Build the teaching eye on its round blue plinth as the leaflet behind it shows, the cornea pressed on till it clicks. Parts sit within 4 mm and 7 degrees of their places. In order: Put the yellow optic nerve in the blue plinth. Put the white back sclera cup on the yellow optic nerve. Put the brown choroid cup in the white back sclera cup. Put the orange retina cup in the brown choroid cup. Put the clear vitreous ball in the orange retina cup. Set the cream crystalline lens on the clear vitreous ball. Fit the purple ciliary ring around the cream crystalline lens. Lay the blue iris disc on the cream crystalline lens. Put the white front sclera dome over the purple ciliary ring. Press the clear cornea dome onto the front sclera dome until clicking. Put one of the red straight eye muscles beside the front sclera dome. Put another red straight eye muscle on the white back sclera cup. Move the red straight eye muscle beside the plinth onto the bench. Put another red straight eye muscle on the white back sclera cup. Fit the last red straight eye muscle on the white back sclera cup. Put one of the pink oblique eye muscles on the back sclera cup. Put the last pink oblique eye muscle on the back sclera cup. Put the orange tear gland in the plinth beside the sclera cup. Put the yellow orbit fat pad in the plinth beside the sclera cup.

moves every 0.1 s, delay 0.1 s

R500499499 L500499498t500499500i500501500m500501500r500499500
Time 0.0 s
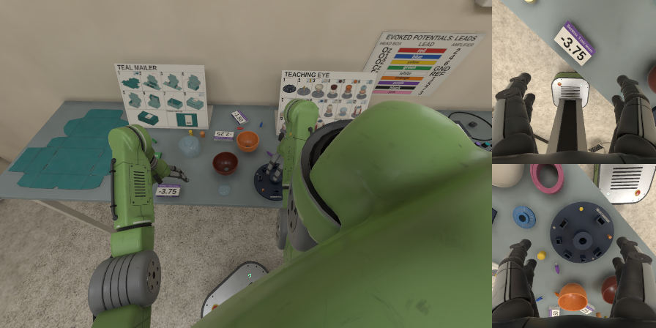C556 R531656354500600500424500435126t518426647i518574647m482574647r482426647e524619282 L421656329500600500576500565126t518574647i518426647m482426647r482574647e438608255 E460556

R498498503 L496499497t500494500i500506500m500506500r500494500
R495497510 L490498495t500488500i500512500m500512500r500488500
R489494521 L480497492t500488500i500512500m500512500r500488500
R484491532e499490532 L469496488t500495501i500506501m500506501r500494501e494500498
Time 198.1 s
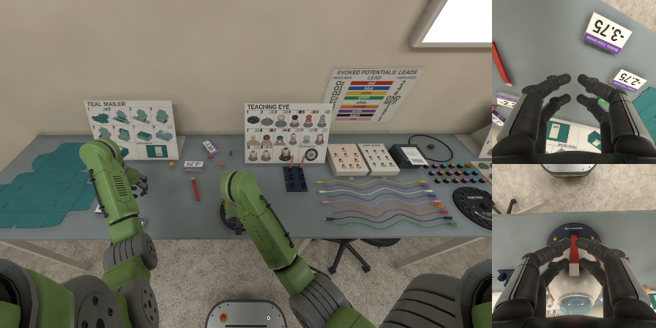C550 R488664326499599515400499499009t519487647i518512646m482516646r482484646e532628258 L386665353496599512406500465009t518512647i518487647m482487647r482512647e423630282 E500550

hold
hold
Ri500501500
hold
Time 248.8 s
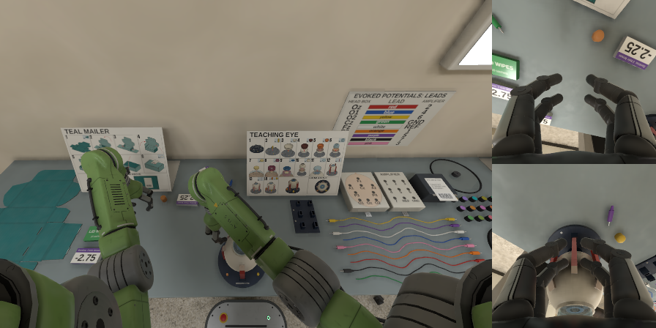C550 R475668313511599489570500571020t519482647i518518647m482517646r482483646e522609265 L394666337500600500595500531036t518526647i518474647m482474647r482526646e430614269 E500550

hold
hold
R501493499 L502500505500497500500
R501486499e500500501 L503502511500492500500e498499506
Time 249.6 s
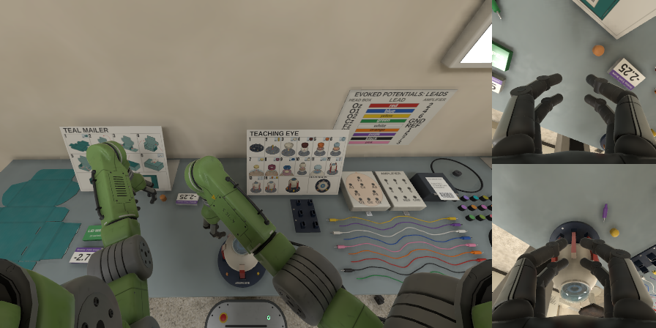C550 R475653314510599489573500568018t519483647i518517647m482517646r482483646e522603266 L395667344502600498576500565036t518526647i518474647m482474647r482526646e428614276 E500550

R503481507500508500500 L503504514499460498500
R503488505500505500500 L503504514499460498500
R502494502 L502505513499462498500
L502505511500464498500
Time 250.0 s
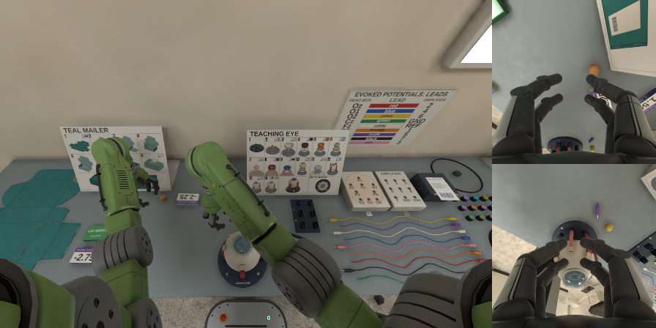C550 R476648317509599488578501562018t519483647i518517647m482517646r482483646e521601268 L396669350506600498527500596036t518526647i518474647m482474647r482526646e425616282 E500550

L502504509501467498500
L502504507501470499500
L502505506500474499500
L502504506500476498500
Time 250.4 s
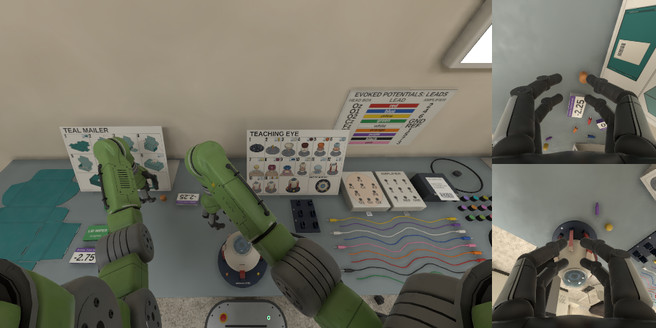C550 R476648317509599488578500562018t519483647i518517647m482517646r482483646e521601268 L396672354509600501485500599036t518526647i518474647m482474647r482526646e425619284 E500550

L502504505501479499500
L501504504501481499500
L501505502501483499500
L501505502501486499500
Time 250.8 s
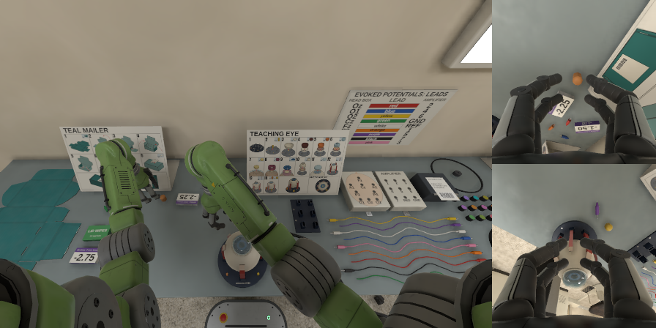C550 R476648317509599488578501562018t519483647i518517647m482517646r482483646e521601268 L397674357510599505453500588036t518526647i518474647m482474647r482526646e424622285 E500550

L501508502501491500500
L502509502501495500500
L502506501
L501502500
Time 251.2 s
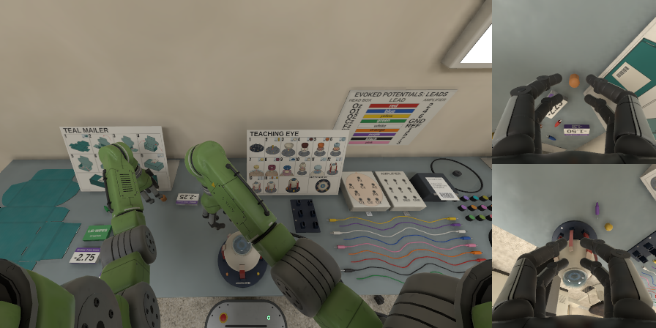C550 R476648317509599488578500562018t519483647i518517647m482517646r482483646e521601268 L397678358510599507445500583036t518526647i518474647m482474647r482526646e424624285 E500550

hold
hold
hold
L501504499
L500510499
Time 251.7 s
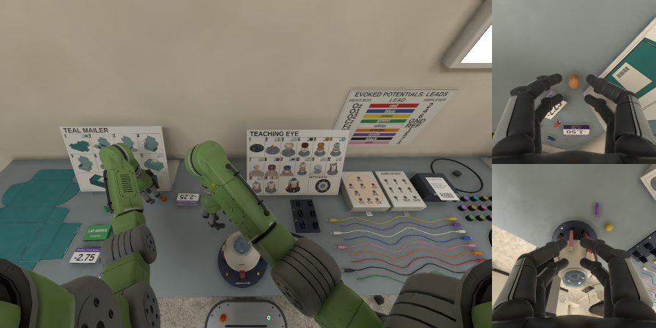C550 R476648317509599488578500562018t519483647i518517647m482517646r482483646e521601268 L397678358510599507445500584036t518526647i518474647m482474647r482526646e424624285 E500550

L500517499
L501522499t500497500i500503500m500503500r500498500
L501521499t500497499i500504499m500504499r500497499
L501515499t500493498i500509498m500509498r500491498
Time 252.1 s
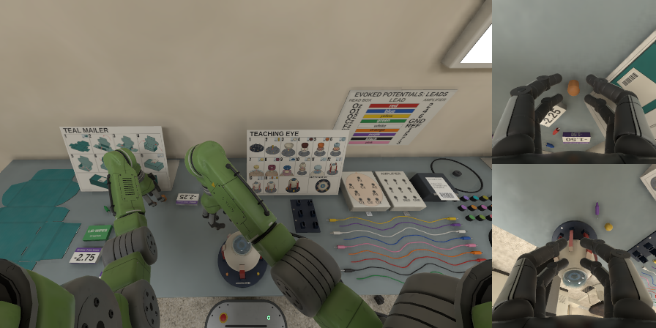C550 R476648317509599488578500562018t519483647i518517647m482517646r482483646e521601268 L397687358510599506445500584033t518524647i518475647m482475647r482525646e424627284 E500550

L501508499t500499500i500501500m500501500r500499500
R502499499 L501504498t500497499i500504499m500504499r500496499
Lt500502501i500498501m500497501r500502501
Lm500498501
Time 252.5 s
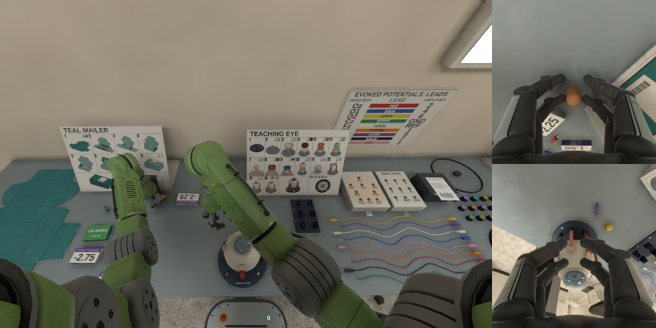C550 R476648317509599488578500562018t519483647i518517647m482517646r482483646e521601268 L397691358510599507445500584025t518521646i518480646m482480646r482521645e424628284 E500550

hold
Lt500496501i500504501m500504501r500497501
Lt500495500m500505500
Lt500495500i500505500m500505500r500496500
Lt500498499i500503499m500503499
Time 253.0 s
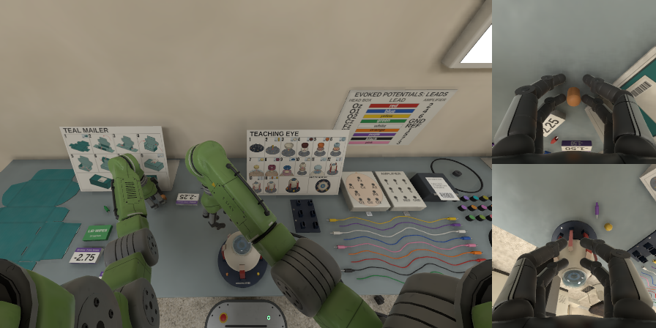C550 R476648317509599488578500562018t519483647i518517647m482517646r482483646e521601268 L396691358510599507445500584020t518518647i518482647m482481647r482520647e424628284 E500550

Lt500495498i500507497m500508497r500493497
Lt500492497i500511495m500513495r500488495
Lt500492497i500512495m500514495r500486495
Li500508497
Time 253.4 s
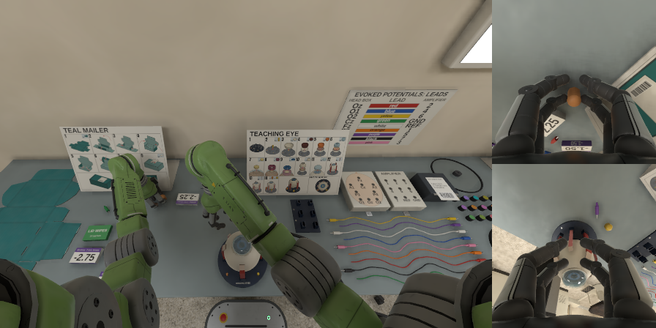C550 R476648317509599488578500562018t519483647i518517647m482517646r482483646e521601268 L396691358510599507445500584010t518513645i518488644m482483646r482518646e424628284 E500550

hold
Lt500507503i500490505m500501501r500498501
hold
R505500501 L501495499r500497501
